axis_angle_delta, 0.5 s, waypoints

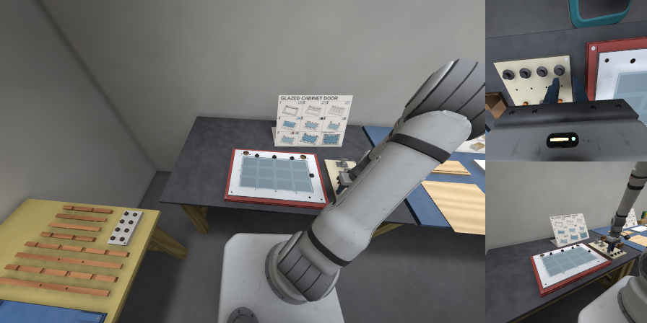R 375 -301 67, 0 0 -100, 7 100 0, 27. Base. Camera 0 152 738, 63 2 -78, 3 -100 0

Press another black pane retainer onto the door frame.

position: -1.5 -1.3 -0.7; rotation: -0.32 0.95 0.05 0.4
base: 0.0 0.0 0.0
